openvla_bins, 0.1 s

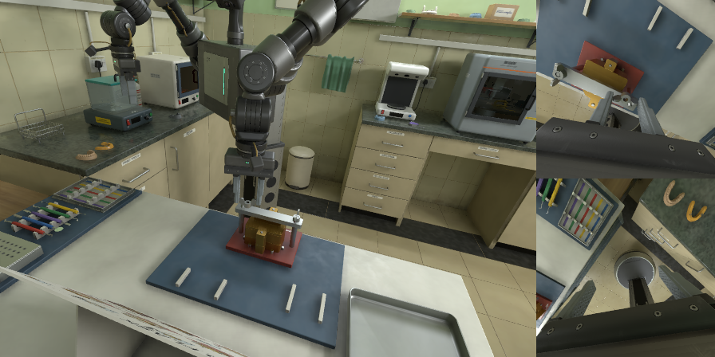R -464 -275 922, -9 87 48, -57 -44 70, 110. L -49 48 680, -9 88 46, -99 -10 1, 43. Base. Camera 526, 9 -87 -48

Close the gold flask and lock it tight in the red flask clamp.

128 128 128 128 128 128 255 126 126 131 127 122 125 76 128 128 128
